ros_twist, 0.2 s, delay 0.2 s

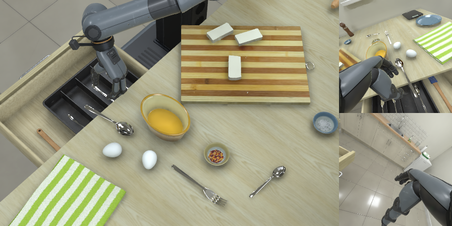R 530 -290 327, 0 0 -100, 98 -21 0, 96, tips 17 -13 122, 29 106 123, 6 107 125, -18 107 121. L 570 293 222, 33 -17 -93, 11 -97 22, 42, tips 17 -19 123, 26 -76 125, 6 -79 124, -13 -40 66. Camera 1085 1025 1576, -37 -34 -86, -67 74 0

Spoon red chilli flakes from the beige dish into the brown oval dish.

right_twist: {linear: {x: 0.000, y: 0.000, z: 0.000}, angular: {x: 0.00, y: 0.00, z: 0.00}}
right_gripper: {position: 0.096}
right_thumb: {thumb_x: 0.000, thumb_y: 0.000, thumb_z: 0.000}
right_index: {index_x: 0.000, index_y: 0.000, index_z: 0.000}
right_middle: {middle_x: 0.000, middle_y: 0.000, middle_z: 0.000}
right_ring: {ring_x: 0.000, ring_y: 0.000, ring_z: 0.000}
left_twist: {linear: {x: -0.007, y: -0.038, z: -0.038}, angular: {x: -0.44, y: -0.34, z: 1.07}}
left_gripper: {position: 0.039}
left_thumb: {thumb_x: 0.000, thumb_y: 0.013, thumb_z: 0.000}
left_index: {index_x: 0.000, index_y: 0.000, index_z: 0.000}
left_middle: {middle_x: 0.000, middle_y: -0.005, middle_z: 0.000}
left_ring: {ring_x: 0.000, ring_y: 0.000, ring_z: 0.000}
